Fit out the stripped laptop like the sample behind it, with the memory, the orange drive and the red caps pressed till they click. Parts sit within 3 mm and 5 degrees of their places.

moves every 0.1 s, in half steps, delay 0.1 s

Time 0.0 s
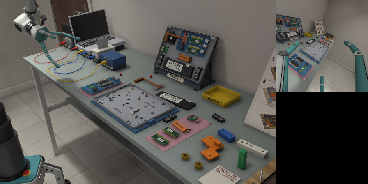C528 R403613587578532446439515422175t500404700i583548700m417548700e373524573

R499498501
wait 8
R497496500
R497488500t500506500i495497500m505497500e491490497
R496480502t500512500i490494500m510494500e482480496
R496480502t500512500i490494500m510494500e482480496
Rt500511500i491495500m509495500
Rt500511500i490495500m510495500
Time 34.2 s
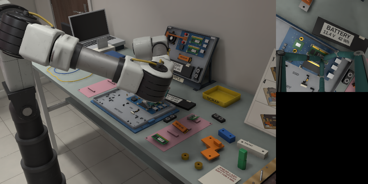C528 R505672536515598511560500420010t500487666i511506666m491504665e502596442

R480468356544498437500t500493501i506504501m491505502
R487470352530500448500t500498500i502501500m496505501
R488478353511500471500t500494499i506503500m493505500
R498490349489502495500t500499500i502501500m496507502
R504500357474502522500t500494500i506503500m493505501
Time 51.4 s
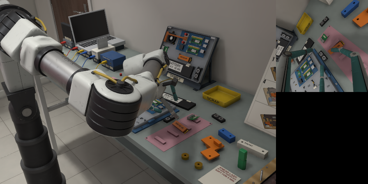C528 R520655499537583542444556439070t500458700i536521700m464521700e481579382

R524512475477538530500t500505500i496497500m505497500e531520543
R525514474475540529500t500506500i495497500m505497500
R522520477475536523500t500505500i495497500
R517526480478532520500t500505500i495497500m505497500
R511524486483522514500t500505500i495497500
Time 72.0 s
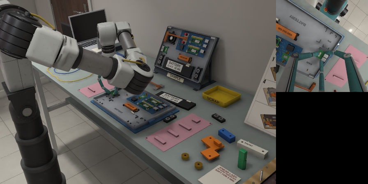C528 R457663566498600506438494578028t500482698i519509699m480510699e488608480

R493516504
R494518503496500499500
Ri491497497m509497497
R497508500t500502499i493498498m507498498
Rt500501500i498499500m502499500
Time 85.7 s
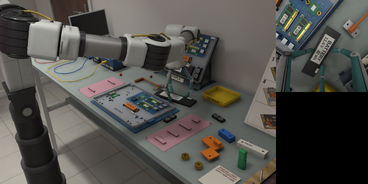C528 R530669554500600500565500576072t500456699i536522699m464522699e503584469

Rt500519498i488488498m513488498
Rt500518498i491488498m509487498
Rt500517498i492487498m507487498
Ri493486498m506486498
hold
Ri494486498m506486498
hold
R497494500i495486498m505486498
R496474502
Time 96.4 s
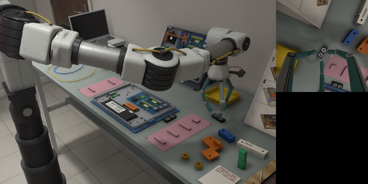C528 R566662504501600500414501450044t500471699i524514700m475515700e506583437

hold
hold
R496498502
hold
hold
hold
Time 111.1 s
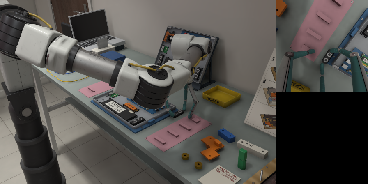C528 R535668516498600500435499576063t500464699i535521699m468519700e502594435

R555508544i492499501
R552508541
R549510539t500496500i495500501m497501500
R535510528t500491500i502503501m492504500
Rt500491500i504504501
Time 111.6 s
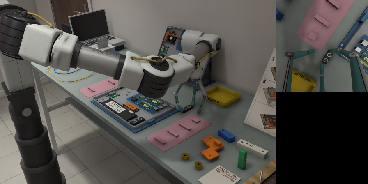C528 R545668524498600500435499576065t500461700i534521700m467519700e503592446

R509508505i504504501
Ri504501500
Ri503499499m498501500
R497494500
R497480503i500499499
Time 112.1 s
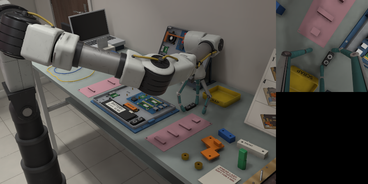C528 R547669525500600500435500576078t500454699i539524700m461523700e503592447

R497468503t500503500i498498500m503499500
R494464506t500504500i496497500m505497500
R492472506t500508499i490494499m510494499
R489482509t500503500i497498500m503498500
R489488509t500504500i496497500m504497500
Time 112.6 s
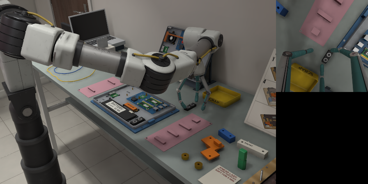C528 R547665525500600500435500576068t500459699i535520699m466520699e504591447

R489492512t500501501i500500501m500500501
R489492512t500503500i495497500m504498500
R489494512t500508499i490494498m510494498
R487494510t500505500i496498500m504498500
R487494510t500502500i498499500m502499500
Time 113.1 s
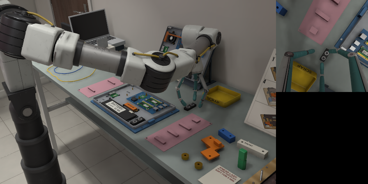C528 R545664527500600500435500576053t500465699i527516699m472516699e504590448

R487492510t500505499i493496499m506497499
R489492512t500500501i500500501m500500501
R490492510t500504499i496498499m505497499
Rt500500501i504502501m497502501
R494496503m498501500
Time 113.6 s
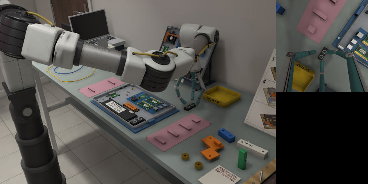C528 R543663529500600500435500576041t500471699i522513699m478513699e504590449

R496498502t500500501i503502501
hold
hold
hold
R492510506500502500500
R487524510
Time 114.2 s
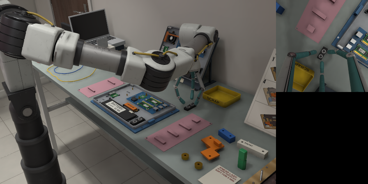C528 R543663530500600500436500576045t500471700i525515700m475515699e504590449

R489534512501502499500
R493536507501502499500
R494524503
hold
R496504502
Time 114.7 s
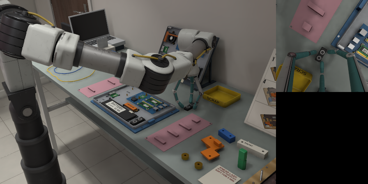C528 R542669531500600500437500577045t500471700i525515700m475515699e503593450

Rt500504500i497498500m502499500
Rt500509500i492496500m507496500
Rt500513500i489494500m510494500
Rt500512500i489494500m510494500
Rt500502499i499498499m501499500
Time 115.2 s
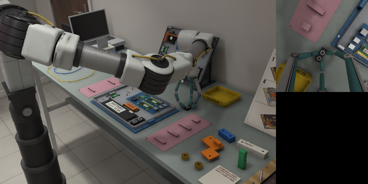C528 R542669531500600500437500577029t500480700i517511700m482511700e503593450

Rt500506497i496495497m504496498
Rt500510495i492491495m508492495
Rt500511496i491491496
Rm506493497
Ri497492498m502493499
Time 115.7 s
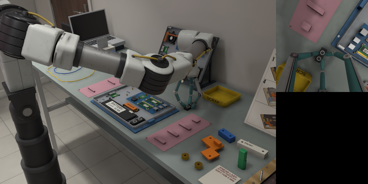C528 R542669531500600500437500577021t500480699i512510698m487510697e503593450

Ri495494497m505494498
hold
hold
R497474500i497493499m503494499
R492452503
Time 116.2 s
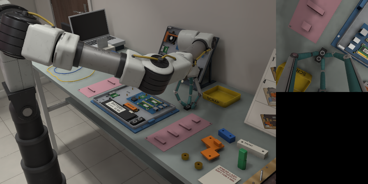C528 R542669531500600500437500577019t500480699i509510696m489510697e503593450

R463436512
R428438520i498492498
R389452529
R364466535497502500500m502493498
R348478540
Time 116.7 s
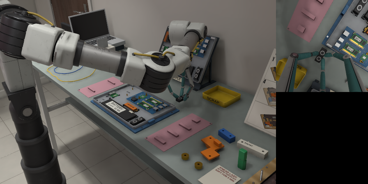C528 R531659534501600501437500577019t500480699i509510697m489510697e504591449

R342484540499502501500i499491499
R341488542
R341492542m501493499
R341494542i496494498m503495499
R341498542499502501500
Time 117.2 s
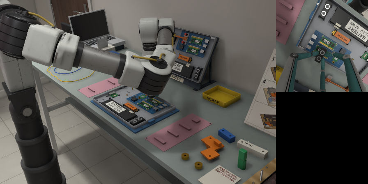C528 R498657544501600500437500578019t500480699i510510697m489510697e501597455

R340502540
R340504543
R341506542
R341508542
R345510540500502503500
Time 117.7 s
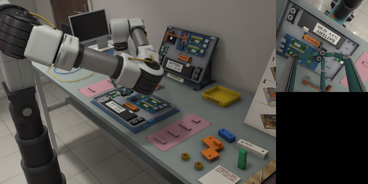C528 R468658552500600499438501578019t500480699i509510697m490510697e495603470

R352510538
R379516531
R410520522
R447516512
hold
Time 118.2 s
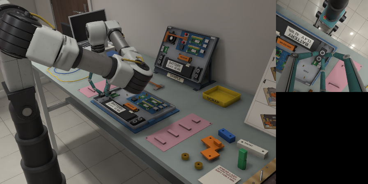C528 R447661558499600499439500579019t500480699i509510697m490510697e488608481

hold
R496500502
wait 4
R497500500499500499500
hold
hold
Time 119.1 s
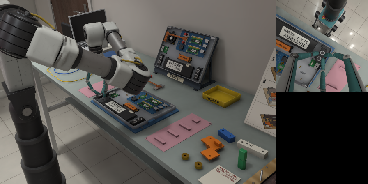C528 R445662558499600499439500579019t500480699i509510697m490510697e486609482

hold
R499508499
R497518497
R497524497
R499524499
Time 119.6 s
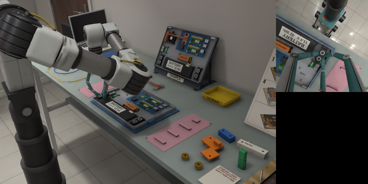C528 R445664558499600499439500579019t500480699i509510697m490510697e486610481

R497516500
hold
Rt500507498i500495499m500496499
R497502500t500501500i506498501m495498501
Rt500497501i510501502m491500502
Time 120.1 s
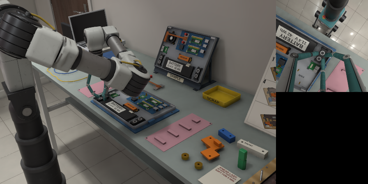C528 R445666558499600499439500579020t500480699i510511697m489511697e486611481

Ri510501502m491500502
Ri508500502m492500502
Ri506500501
hold
Ri507499502
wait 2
Rt500506500i498496501m504497500
